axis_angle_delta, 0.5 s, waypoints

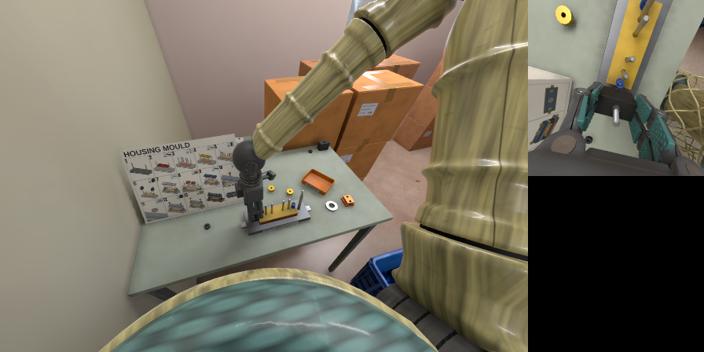R 476 -61 101, 0 0 -100, -100 -5 0, 55. Base. Head -13 46. Camera 129 -19 624, 68 -16 -72, -23 -97 0

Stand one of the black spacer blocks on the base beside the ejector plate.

position: 0.0 0.0 -3.4; rotation: -0.26 0.31 -0.92 0.9; gripper: 4.6
base: 0.0 0.0 -0.1
head: 0.2 0.1
